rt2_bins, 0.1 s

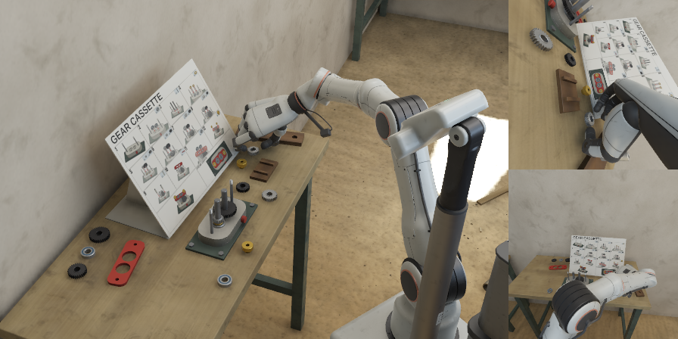R 758 4 12, 46 6 -89, 19 97 16, 25, tips 23 35 157, 23 100 159, 9 62 105, -14 57 94, -30 55 85. Base. Camera -624 947 1246, 65 -44 -62, -57 -82 -1

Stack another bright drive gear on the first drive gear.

0 128 128 127 128 128 128 203 128 125 127 128 130 125 127 128 130 128 127 130 128 128 129 128 128 128
